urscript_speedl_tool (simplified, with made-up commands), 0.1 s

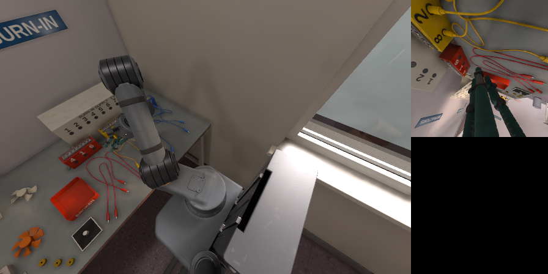R -480 626 383, -72 65 -24, 66 75 2, 24. Base. Camera 727, 0 82 58, 100 0 0

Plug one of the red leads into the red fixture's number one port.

speedl(in_tool([-0.141, -0.008, 0.016, -0.28, -0.88, -0.88]), a=5)
rq_move(207)
set_base([0.000, 0.000, 0.00])
